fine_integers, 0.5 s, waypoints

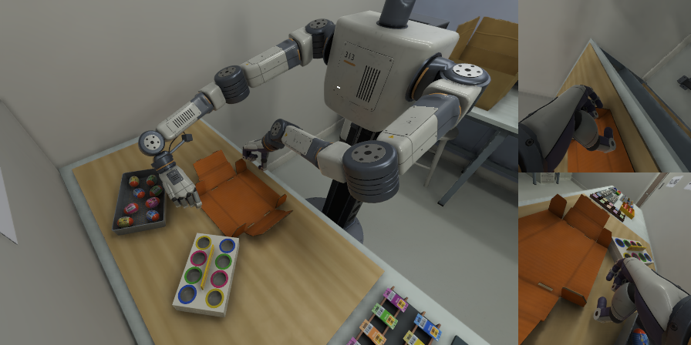R 658 -133 48, -9 6 -99, -6 100 7, 22, tips 16 22 106, 16 74 108, 6 43 72, -10 40 64, -21 39 58. L 394 -155 48, 24 2 -97, -7 100 0, 26, tips 16 -18 109, 17 -74 107, 6 -43 73, -10 -40 65, -21 -39 58. Base. Camera 790 381 688, -43 -55 -71, -80 60 2
65831,-13283,4840,1032,-30470,-996,2170,1625,2199,10591,1638,7408,10826,612,4329,7228,-984,4038,6435,-2097,3916,5781,39445,-15488,4812,-1059,28945,184,2573,1566,-1785,10905,1652,-7371,10723,611,-4344,7288,-1002,-4018,6520,-2144,-3899,5848,0,0,0

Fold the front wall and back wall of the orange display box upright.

65804,-13251,3587,1027,-30472,-995,2771,1592,1699,10671,1600,7622,10723,611,4326,7443,-987,4040,6647,-2074,3914,5943,39562,-15465,3573,-1063,28942,190,2740,1577,-1699,10607,1564,-7646,10714,608,-4348,7478,-1004,-4026,6600,-2141,-3926,5914,0,2,0
